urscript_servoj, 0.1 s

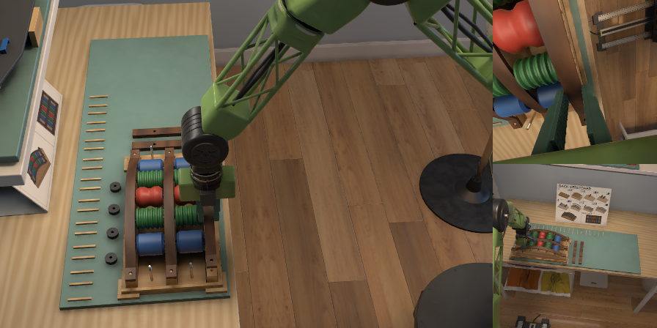R joints -14 43 105 2 33 -90, 823 200 902, -1 2 -100, -98 -22 0, 21. Torso joints 648. Base. Camera 646 1051 2001, 8 -68 -73, -99 -13 1
servoj([-0.2509, 0.7430, 1.8247, 0.0344, 0.5782, -1.5700])
rq_move(204)
set_torso([0.648])
set_base([0.000, 0.000, 0.0000])

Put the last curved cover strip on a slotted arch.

servoj([-0.2503, 0.7541, 1.8295, 0.0365, 0.5600, -1.5727])
rq_move(224)
set_base([0.000, 0.000, -0.0001])
